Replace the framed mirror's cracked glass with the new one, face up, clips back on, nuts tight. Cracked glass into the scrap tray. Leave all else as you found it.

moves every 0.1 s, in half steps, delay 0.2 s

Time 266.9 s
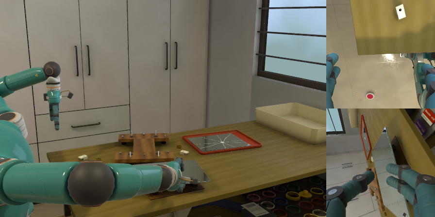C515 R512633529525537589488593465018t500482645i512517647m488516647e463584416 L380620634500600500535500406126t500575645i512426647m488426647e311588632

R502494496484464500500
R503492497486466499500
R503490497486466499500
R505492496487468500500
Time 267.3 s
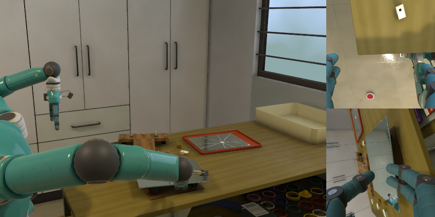C515 R512632528502547588499588453018t500482645i512517647m488516647e465577424 L380620634500600500535500406126t500575645i512426647m488426647e311589632

R502494499491480502500
hold
hold
hold
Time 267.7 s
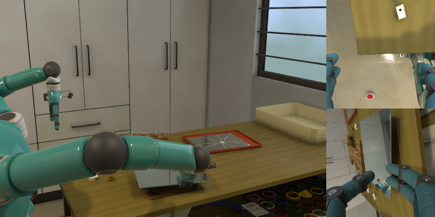C515 R513630527484554582510584447018t500482645i512517647m488516647e468576432 L380620634500600500535500406126t500575645i512426647m488426647e311589632

hold
R498516507507500499500
R493534514514500501500
R492546518518502503500
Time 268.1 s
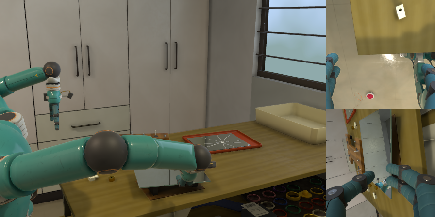C515 R513630527483555582510584446018t500482645i512517647m488516647e468576433 L380620634500600500535500406126t500575645i512426647m488426647e311589632

R491546521520502504500
R487548522520502504500
R487546522521502503500
R490544519518500503500
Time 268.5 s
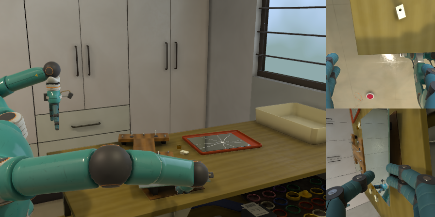C515 R511638531483544588508590457018t500482645i512517647m488516647e471585431 L380620634500600500535500406126t500575645i512426647m488426647e311589632

R493538517515500503500
R496520511510500502500
hold
hold
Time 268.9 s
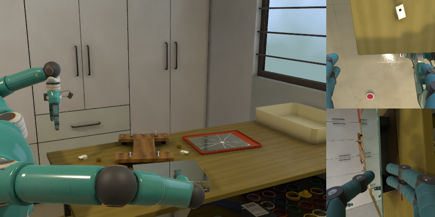C515 R509647536483531594506595470018t500482645i512517647m488516647e473596431 L380620634500600500535500406126t500575645i512426647m488426647e311589632

R499500498
hold
R500500500
hold
hold
R498500501
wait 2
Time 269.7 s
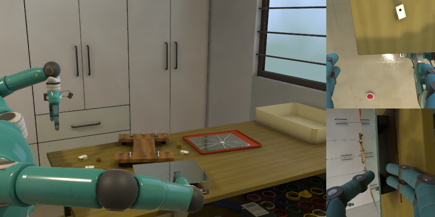C515 R509648536483529594505596471018t500482645i512517647m488516647e474598431 L380620634500600500535500406126t500575645i512426647m488426647e311589632

R501498502
hold
R500500500
R503502503
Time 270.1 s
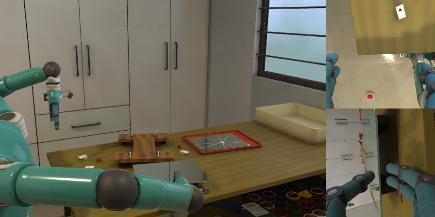C515 R509647536483529594505596471018t500482645i512517647m488516647e474598431 L380620634500600500535500406126t500575645i512426647m488426647e311589632

R509504511500496500500e507502520
R508504522e509500529
R502502533
R496500535
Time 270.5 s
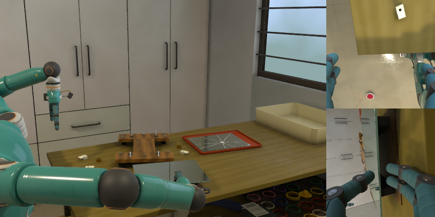C515 R510648538481529594506596471018t500482645i512517647m488516647e474598433 L380620634500600500535500406126t500575645i512426647m488426647e311589632

R493500535
R492500536
R493500535
R495500528502498499500
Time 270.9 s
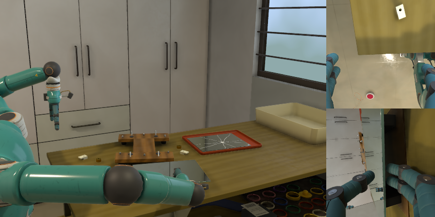C515 R509648545481529594506596471018t500482645i512517647m488516647e476599438 L380620634500600500535500406126t500575645i512426647m488426647e311589632

hold
R500502503500500500500
hold
Rt500505500i500495500m500495500
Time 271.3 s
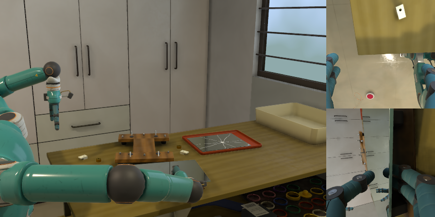C515 R508648550480529594506596472018t500482645i512517647m488516647e477600442 L380620634500600500535500406126t500575645i512426647m488426647e311589632

hold
Rt500505500i500495500m500494500
Rt500505500i500495500m500494500
Rt500505500i500495500m500494500
Rt500505500i500495500m500494500
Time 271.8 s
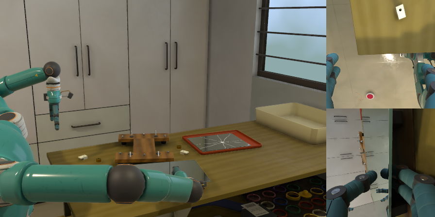C515 R508648550480529594506596472009t500486645i512513647m488512647e477600442 L380620634500600500535500406126t500575645i512426647m488426647e311589632

Rt500505500i500494500m500499500
Rt500510495i500492496m500491496
Rt500520488i500484491m500483491
Rt500528481i500477486m500476486
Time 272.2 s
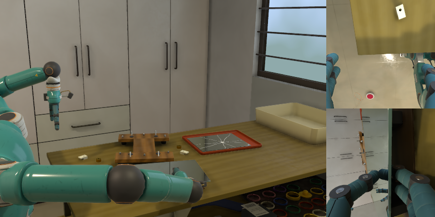C515 R508648550481529594506596472001t500490646i512509648m488509648e477600442 L380620634500600500535500406126t500575645i512426647m488426647e311589632

hold
Ri500477488m500476487
Rt500526484
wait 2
R500484503510500502500
R498466507522500505500
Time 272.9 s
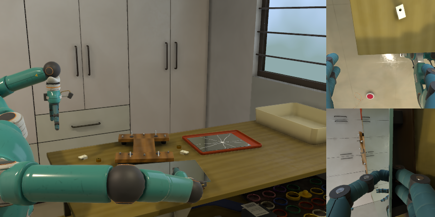C515 R508648550480529594506596472000t500493644i512508646m488507647e477600442 L380620634500600500535500406126t500575645i512426647m488426647e311589632

R498456510525500505500
R498454510522500505500e499514493
R498452510520500504500e499504496
R498450507517500504500e498498494
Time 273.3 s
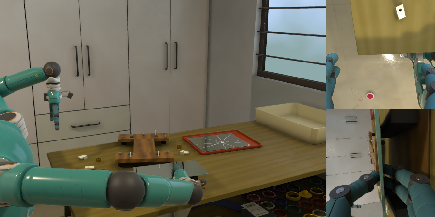C515 R508643551480517596504599483000t500492645i512507646m488507646e477603440 L380620634500600500535500406126t500575645i512426647m488426647e311589632

R498440501t500528482i500481490m500477488e498478494
R502430496
R500426494500500500500
R502428493
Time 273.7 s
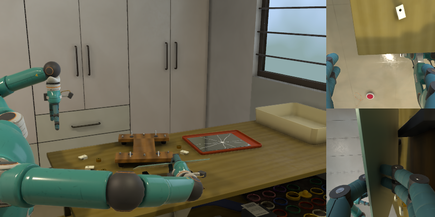C515 R508632552480507598501600493000t500490646i512506645m488506646e476602439 L380620634500600500535500406126t500575645i512426647m488426647e311589632

R502434493500500500500
R500444494
R500466497
Rt500529480m500479489
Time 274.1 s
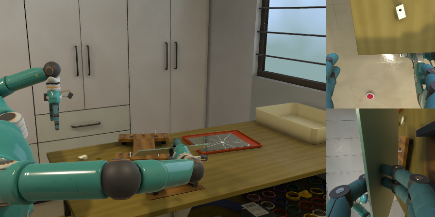C515 R508617551480508598502600492000t500490646i512506645m488506646e475593437 L380620634500600500535500406126t500575645i512426647m488426647e311589632

hold
hold
hold
B499501500
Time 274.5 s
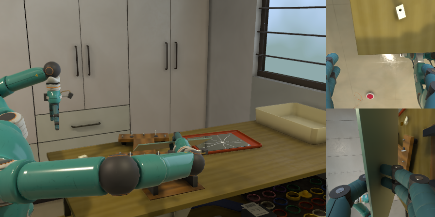C515 R508613550479509597502600491000t500490646i512506645m488506646e474591436 L380620634500600500535500406126t500575645i512426647m488426647e311589632

B499503499
B498505497
B496508496
B495510495
Rt500530480i500482491m500479490 B495512495
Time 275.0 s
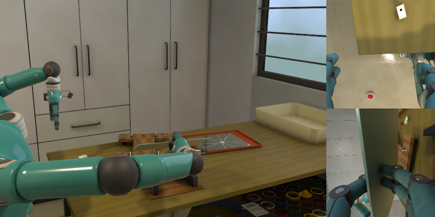C515 R507613551480509598502600492000t500490646i512506645m488506646e473591437 L380620635500600500534500406126t500575645i512426647m488426647e311589633

B494514494
B492516493
B491518491
B491520491
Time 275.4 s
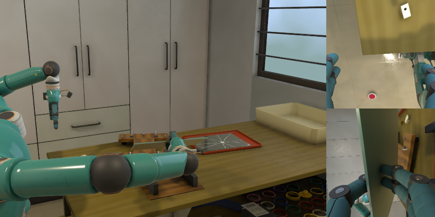C515 R504613552481509598501600492000t500490646i512506645m488506646e468591439 L378620638500600500533500406126t500575645i512426647m488426647e309589638

B490522490
B489524489
B488525488
B488527488
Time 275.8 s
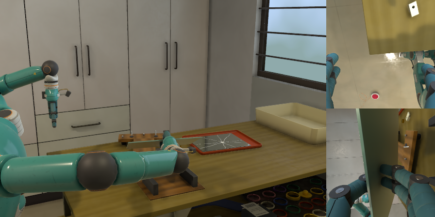C515 R499613555484509598501600492000t500490646i512506645m488506646e460591443 L375620644500600500530500405126t500575645i512426647m488426647e306589645

B487529487
B486531486
B485532485
B485533484
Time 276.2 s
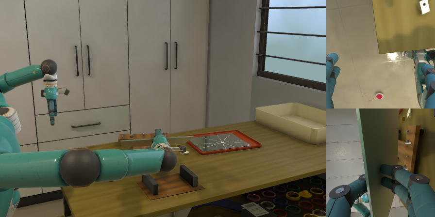C515 R492613559488509599501600492000t500490646i512506645m488506646e448591448 L371620653500600500527500404126t500575645i512426647m488426647e302589656

B484534484
B483536484
B483537483
Rt500531479i500483492m500480490 B483538482
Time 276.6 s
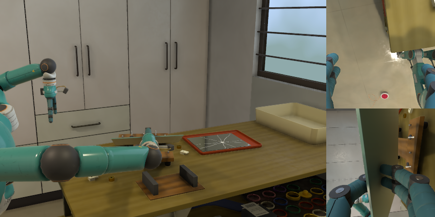C515 R483613563492509599501600491000t500490646i512506645m488506646e435591455 L367620663500600500522500403126t500575645i512426647m488426647e298589670

B483539482
B482539482
B482539482
B482540482
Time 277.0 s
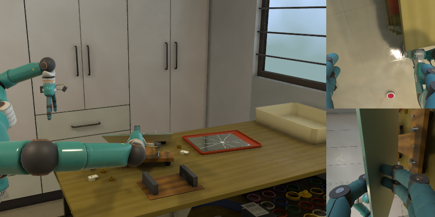C515 R473613570498509600500600491000t500491646i512506645m488506646e419591464 L363620675500600500517500401126t500575645i512426647m488426647e295589686

B482541482
B481541481
B481541481
B481541481
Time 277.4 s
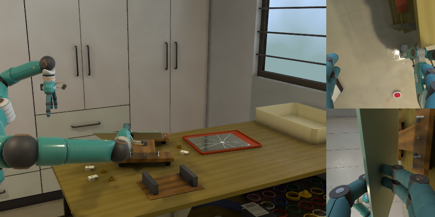C515 R464613577503509600500600491000t500491646i512506645m488506646e404591474 L359620688500600500512500401126t500575645i512426647m488426647e292589703

B481541481
B482541481
B482541482
B482540482
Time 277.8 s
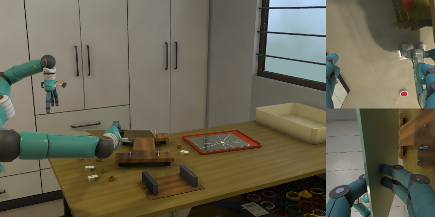C515 R454613585509509599499600491000t500491646i512506645m488506646e388591485 L356620702500600500506500400126t500575645i512426647m488426647e289589720

B482539482
B482539482
B483538483
Rt500531478m500480491 B483537483
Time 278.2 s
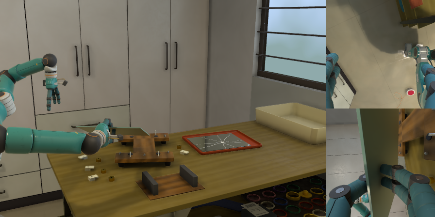C515 R445613593514509599499600492000t500491646i512506645m488506646e374591498 L354620716500600500500500400126t500575645i512426647m488426647e288589737

B484536483
B484535484
B484534484
B485532485
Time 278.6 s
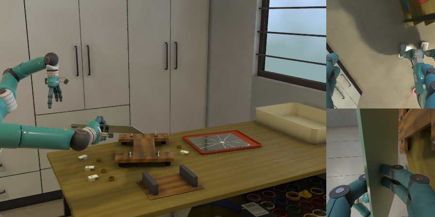C515 R437613601519509598498600492000t500491646i512506645m488507646e361591509 L352620728500600500495500400126t500575645i512426647m488426647e288589753

B486531486
B487529487
B488527487
B488526488
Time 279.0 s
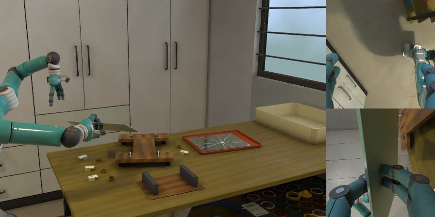C515 R430613608524509597498600492000t500491646i512506645m488507646e351591520 L352620739500600500491500400126t500575645i512426647m488426647e288589767

B489524489
B489522490
B490521490
Rt500532477i500484493 B491519491
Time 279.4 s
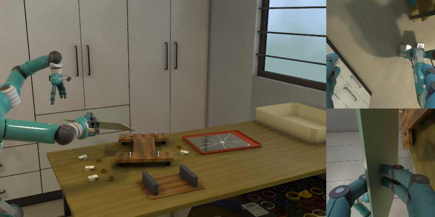C515 R425613615527509596498600492000t500491646i512506645m488507646e343591529 L351620748500600500487500401126t500575645i512426647m488426647e289589778

B493517492
B493515494
B494512495
B495510495
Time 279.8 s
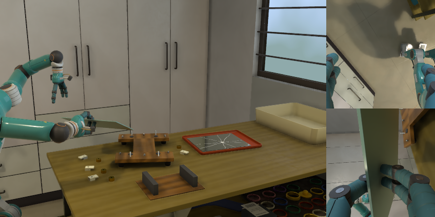C515 R422613619530509595497600492000t500491646i512507646m488507646e337591536 L352620755500600500484500401126t500575645i512426647m488426647e290589786

B496508496
B497506497
B499504498
hold
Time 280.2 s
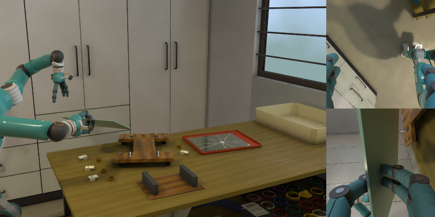C515 R420613622531509595497600492000t500491646i512507646m488507646e333591540 L352620758500600500483500401126t500575645i512426647m488426647e291589791

B500501500
B500502499
B501504497
B502507495
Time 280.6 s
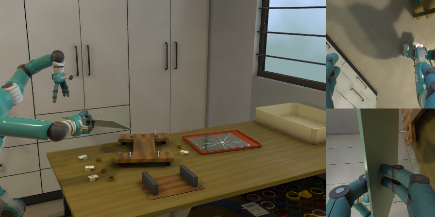C515 R420613622532509594497600492000t500491646i512507646m488507646e333591541 L352620759500600500483500402126t500575645i512426647m488426647e291589792

B503509494
B504511493
B504512492
B504514491
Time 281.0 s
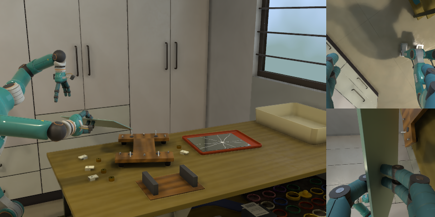C515 R420613623533509594497600492000t500491646i512507646m488507646e333591543 L354620760500600500481500402126t500575645i512426647m488426647e294589794

B505516490
B506517489
B506519487
B507521486
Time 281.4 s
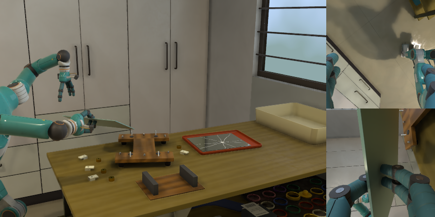C515 R422613624535509593497600492000t500491646i512507646m488507646e332591546 L360620763500600500479500402126t500575645i512426647m488426647e300589799

B508522485
B508524484
Rt500532476i500484494m500481491 B508526483
B509527482
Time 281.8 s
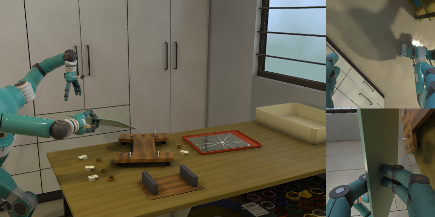C515 R425613626539509592497600492000t500491645i512507646m488507646e332591552 L369620768500600500475500403126t500575645i512426647m488426647e311589805

B510529481
B510530481
B511531479
B511532479
